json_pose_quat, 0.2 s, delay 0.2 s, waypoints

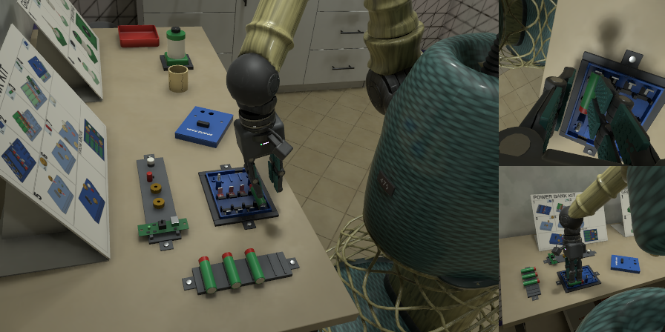R 478 -22 66, -22 0 -98, 98 0 -22, 27. Camera 744 566 609, -28 -73 -62, -95 29 9
{"arm": {"position": [0.478, -0.022, 0.066], "rotation": [0.079, -0.702, -0.704, 0.075], "gripper": 0.027}}

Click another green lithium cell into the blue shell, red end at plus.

{"arm": {"position": [0.520, 0.080, 0.066], "rotation": [0.038, -0.705, -0.707, 0.033]}}
